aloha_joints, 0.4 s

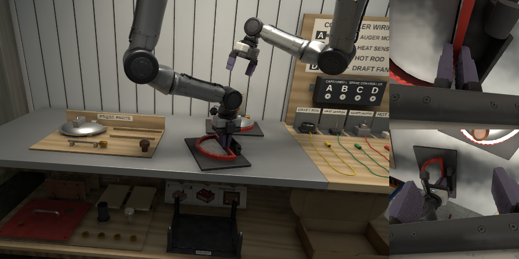R joints 24 18 -52 110 42 -98 36, 375 -18 286, -5 26 -96, 43 -86 -25, 94. L joints 0 20 -72 94 6 -75 87, 154 44 44, 1 0 -100, 27 -96 0, 8. Torso joints 776. Base. Camera -750 158 433, 94 0 -35, 2 -100 5
[0.000, 0.342, -1.252, 1.632, 0.099, -1.307, 1.519, 0.09, 0.424, 0.312, -0.908, 1.925, 0.731, -1.704, 0.620, 1.00, 0.776, 0.000, 0.000, 0.000]

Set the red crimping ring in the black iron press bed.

[0.000, 0.332, -1.254, 1.600, 0.091, -1.287, 1.514, 0.00, 0.423, 0.312, -0.908, 1.926, 0.732, -1.704, 0.620, 1.00, 0.776, 0.000, 0.000, 0.000]
